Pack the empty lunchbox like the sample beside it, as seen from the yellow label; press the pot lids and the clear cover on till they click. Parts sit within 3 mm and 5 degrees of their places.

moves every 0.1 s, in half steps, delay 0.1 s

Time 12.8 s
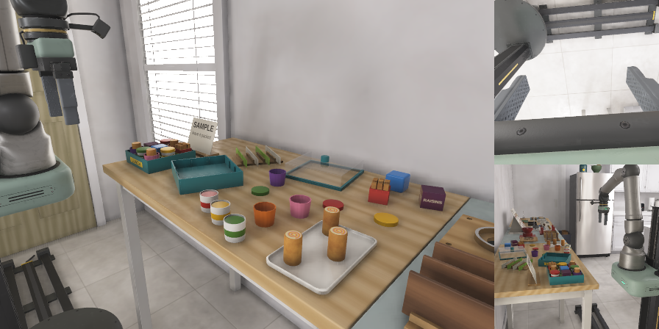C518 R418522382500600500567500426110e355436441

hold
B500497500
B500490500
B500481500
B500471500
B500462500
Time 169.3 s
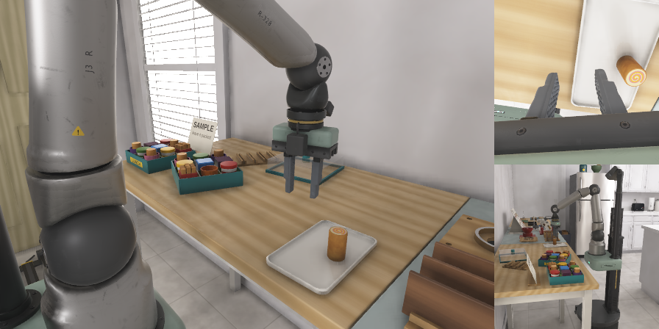C518 R528560379499600501584501446040e458461337

R556522432
R539522451
R524520470
R511514487
hold
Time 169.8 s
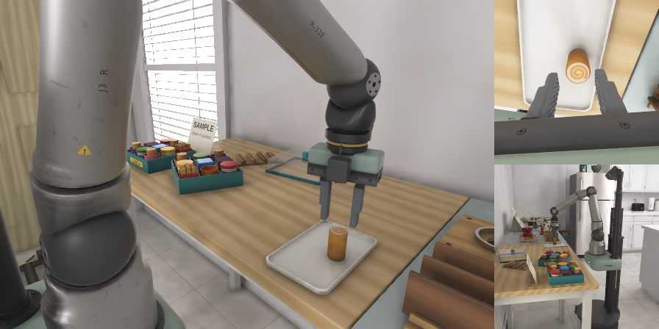C518 R540566365499600501584501446040e472464323

hold
hold
R500512500
R498522500
R498524500
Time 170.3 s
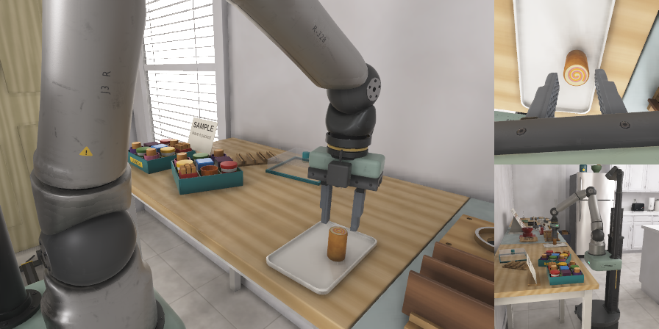C518 R540568365500600500584500446040e473465322

R498520500
R500518500
R500516500
R500508500
hold
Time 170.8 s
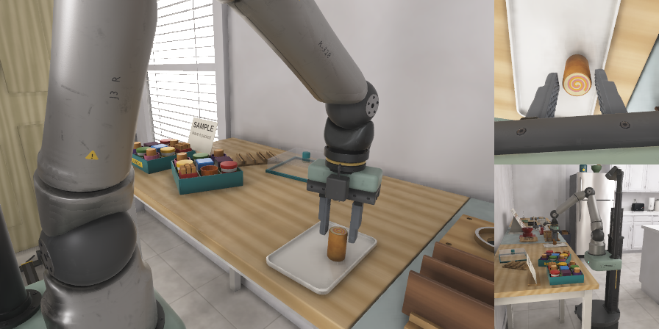C518 R540573365500600500584501446040e476466321

hold
hold
R500500500500502500497
hold
R500500500500500500497
hold
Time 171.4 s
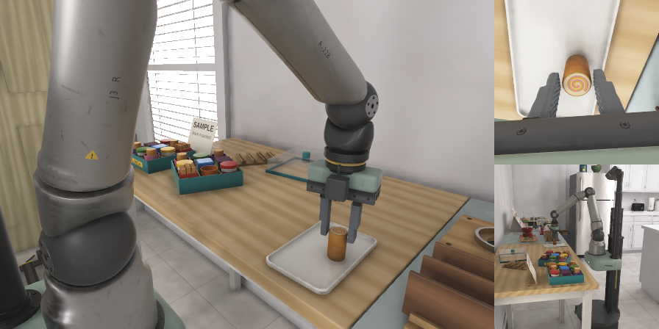C518 R540573365500600500584500446033e476466321

R500500500500500500497
hold
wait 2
R500500500500500498497
R500500500500500498496
hold
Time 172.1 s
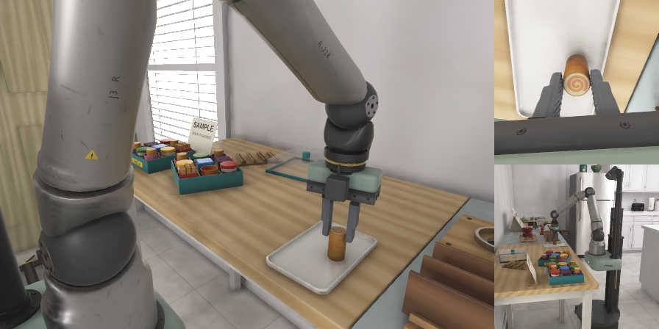C518 R540573365500600500584500446029e476466321

hold
hold
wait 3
R500482500e494498496
R496462506e478492505
R480448527500498500500
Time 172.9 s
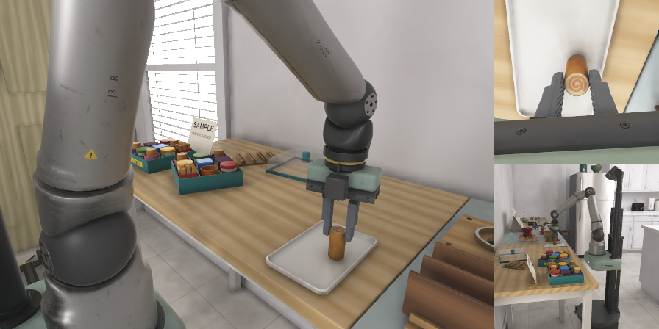C518 R540571365500600500584500446027e475466321

R462440553
R445446572
R435458583498498502500
R430468589e411494606
R430474593500498500500e409502600
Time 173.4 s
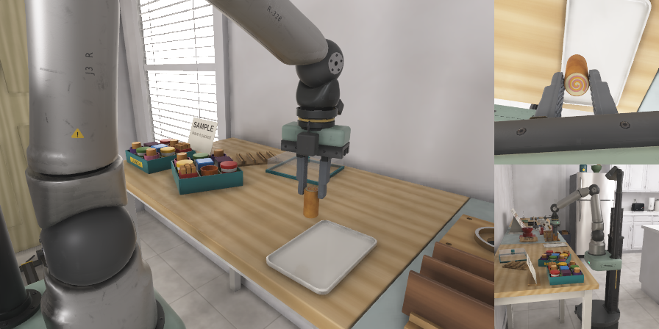C518 R528557380500600500585500447027e458461337

R428478595502496500500e428506567
R430482591502496500500e449506540
R430484593e462508529
R428488595500498500500e470508528
R428490593500496502500e461514543
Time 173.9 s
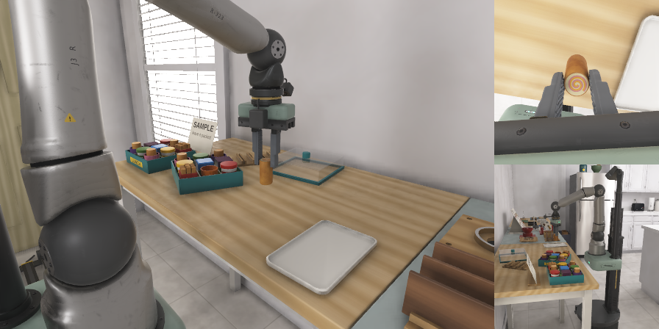C518 R508551406501600500586499449027e439462356

R430492593e455520551
R430496595502498500500e459522549
R430498595502498500500
R428500593500496500500
R432504591
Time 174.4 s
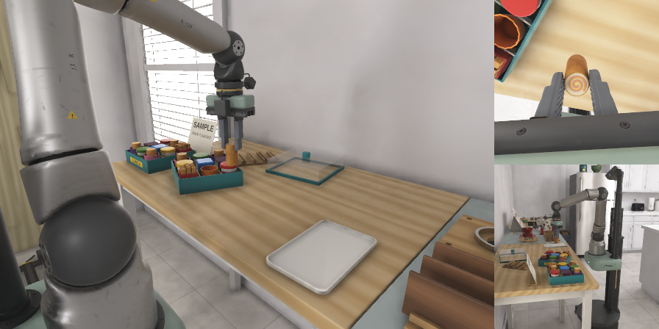C518 R488549432501600500588499452027e427468369

R441510578
R452514561
R471516540
R484516523502498502500
R495508508
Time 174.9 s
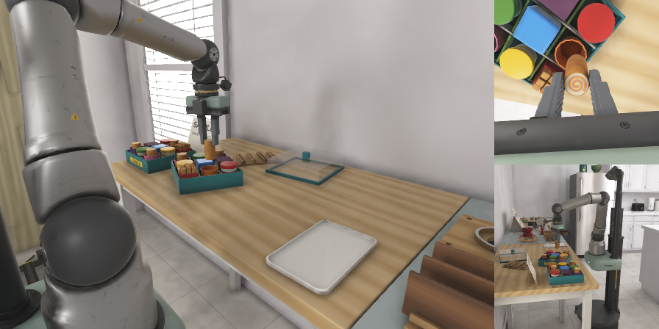C518 R473552452501600499588499453027e419475381

R498502502
hold
hold
R502520498
R500542498
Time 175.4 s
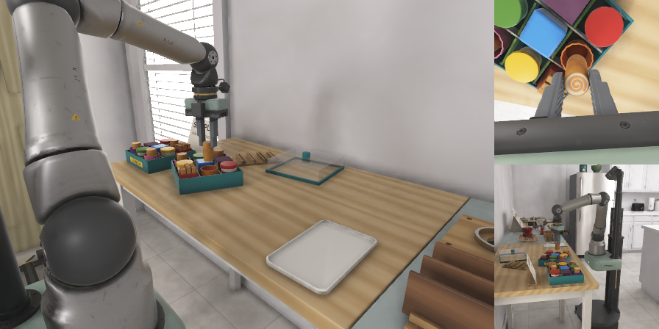C518 R472554453500600500589500454027e419476382

R500556500
R500558500
R500546500500500498500
R500530500
R500514498
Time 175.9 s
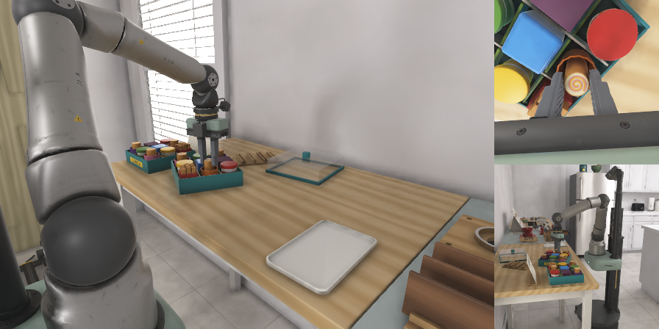C518 R472568453501600500589499454027e417479386

hold
R500500500
hold
R500500500500500500513
hold
hold
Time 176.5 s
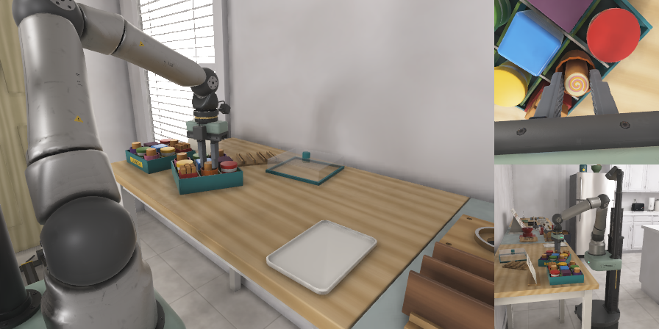C518 R472569453501600500589499453040e417480387

hold
R500498500
R500482500
R504464504
R527454512502502500500
R554452522502504500500
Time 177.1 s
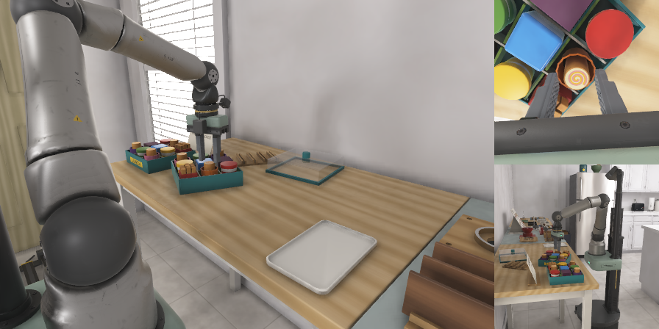C518 R473563453501600500589499453040e418479386

R580462533502506498500
R599476541504506498503e556522554
R607486545506506498500e566528558
R607490545506508498500e568536558
R605496547506510496500e572540555
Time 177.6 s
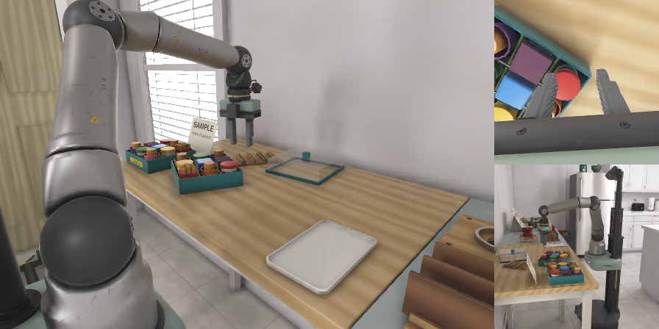C518 R498555464503600504586500448043e430483397

R607498547506510496500
R607500545506508496500
R607504545506508498500
R605508545508508497500
R603510543506508496500
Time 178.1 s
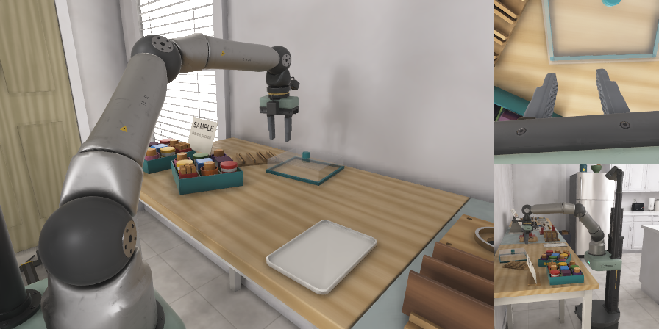C518 R528555477506600508581499441043e453497412

R587514538504506496500
R568518531504504498500
R543518519
R523518510
R508510505502500500500
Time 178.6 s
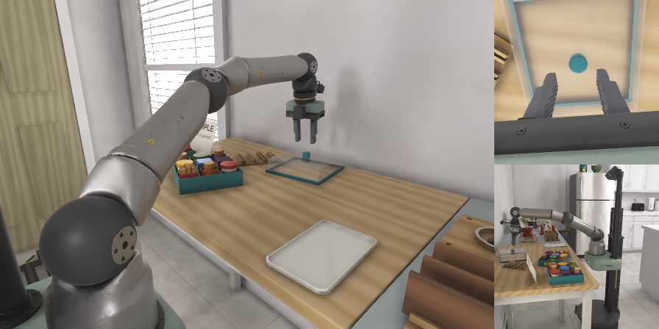C518 R547560485508599510578500438043e477513416

hold
hold
hold
R502518502
R504536502500502498500
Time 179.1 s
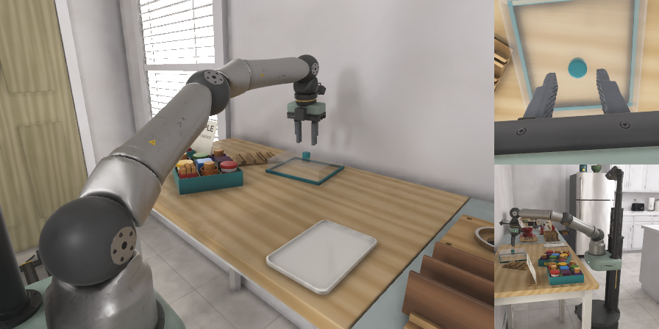C518 R548561485509599511578500438043e478514416

R504542502
R500534500
R500530500
R500524500
R500514500
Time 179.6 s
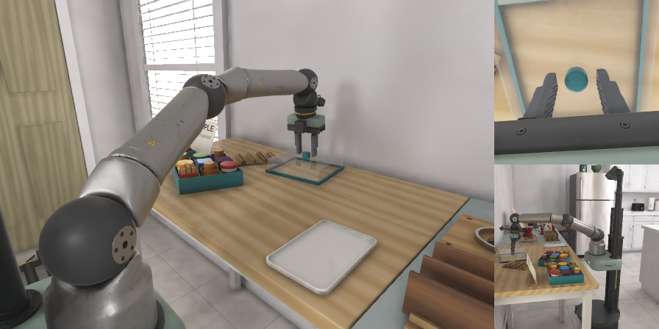C518 R548571485509599511578499437043e476516419

hold
hold
hold
R500500500500500500460
R500500500500500500460
R500500500500500500475
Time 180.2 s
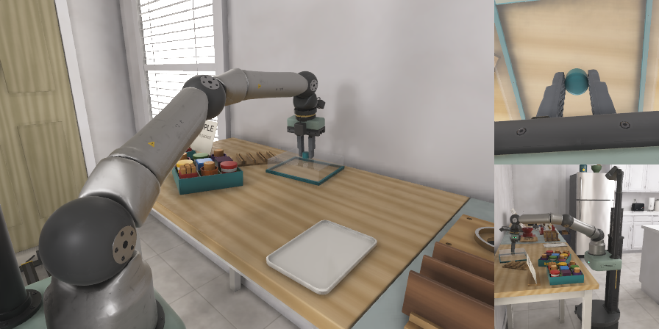C518 R548572485509599511578499437025e475517419

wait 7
R500480500
R494460498500502500500
R469440492500508500500
R441428490500512500500
R415432484500516498500e413432484
